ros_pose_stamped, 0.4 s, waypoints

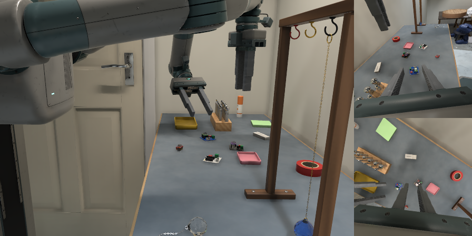R 660 79 187, 0 0 -100, 37 -93 0, 30. L 541 176 85, 31 -78 -54, -93 -37 0, 58. Camera 457 -789 294, 0 97 -24, 100 0 1
right_pose: {position: {x: 0.6598, y: 0.0787, z: 0.1870}, orientation: {x: 0.982, y: 0.188, z: -0.001, w: 0.000}}
right_gripper: {position: 0.0296}
left_pose: {position: {x: 0.5405, y: 0.1764, z: 0.0845}, orientation: {x: 0.726, y: -0.495, z: 0.395, w: 0.268}}
left_gripper: {position: 0.0579}

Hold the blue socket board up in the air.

finished: true
